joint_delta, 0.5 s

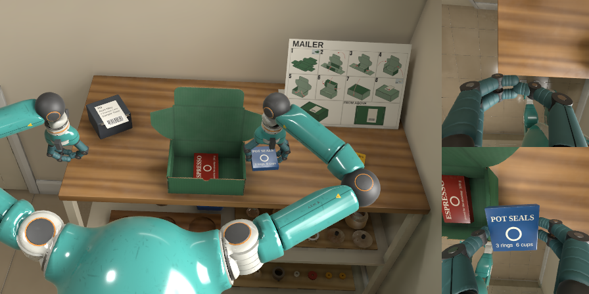R joints 116 97 -62 116 -75 95 -49, 472 -314 128, 11 1 -99, 12 -99 0, 74, tips 0 -49 145, 12 42 145, -12 42 145. L joints 140 97 -80 129 -69 92 -25, 416 253 149, 14 -1 -99, 1 -100 1, 0, tips 0 6 129, 12 -3 130, -12 -3 130. Torso joints 300. Base. Camera -504 -153 1234, 67 -2 -74, 2 -100 4

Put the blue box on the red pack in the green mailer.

R583318458531478502756485t500512500i500491499m500491499 L500500500500500500500500t500499499i500501500m500501499 B500500500
